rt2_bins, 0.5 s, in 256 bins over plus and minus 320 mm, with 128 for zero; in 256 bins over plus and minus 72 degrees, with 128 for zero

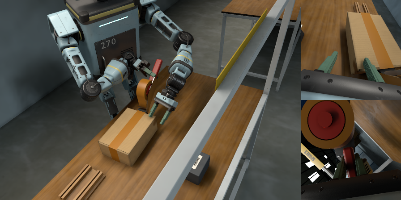R 376 56 223, 97 17 -17, -23 48 -85, 22. L 549 -65 115, 14 -75 -64, -98 -18 0, 70. Base. Camera 1286 -501 967, -66 37 -65, 56 82 -10

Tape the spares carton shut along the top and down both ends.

0 129 127 117 128 128 128 255 128 128 128 128 128 128 93 128 128 128
